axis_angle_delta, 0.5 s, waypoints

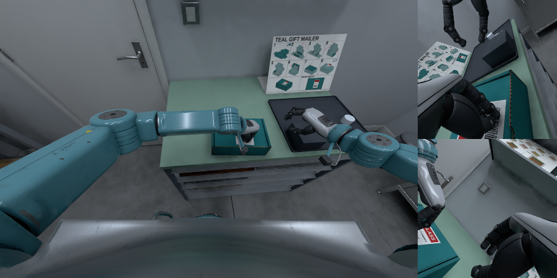R 459 -309 177, 51 22 -83, 75 34 56, 30, tips 15 24 124, 21 69 125, 4 69 125. L 441 -156 93, 8 -5 -100, -56 82 -8, 0, tips 12 -44 120, 24 -49 125, 2 -51 126. Base. Head 0 56. Camera 116 0 582, 56 0 -83, 0 -100 0

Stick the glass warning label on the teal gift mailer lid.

right position: 0.0 -0.9 0.1; gripper: 3.8; thumb: 0.0 -0.4 0.0; index: 0.0 0.4 0.0; middle: 0.0 0.4 0.0
left position: 0.9 8.3 4.4; rotation: -0.40 -0.15 0.90 6.6; gripper: 1.2; thumb: 0.0 1.0 0.2; index: -0.1 -0.9 0.1; middle: 0.0 -0.8 0.1
base: 0.0 0.0 0.0
head: 0.1 -0.1
